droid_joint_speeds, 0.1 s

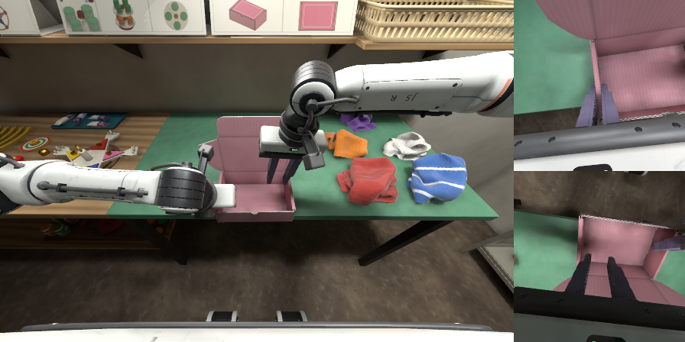R joints 104 28 -100 108 -87 76 -101, 443 -57 914, 14 10 -98, -1 100 10, 33. L joints 76 37 -91 132 47 -93 95, 418 111 842, 47 0 -88, 1 -100 0, 9. Torso joints 313. Base. Head 0 49. Camera 148 0 1280, 66 0 -75, 0 -100 0

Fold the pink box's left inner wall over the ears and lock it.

[-0.14, -0.38, 0.10, -0.42, 0.13, -0.35, 0.02, 0.97, 0.01, 0.00, 0.01, 0.00, 0.01, 0.00, 0.00, 1.00, -0.004, 0.000, 0.000, 0.00, 0.00, 0.00]
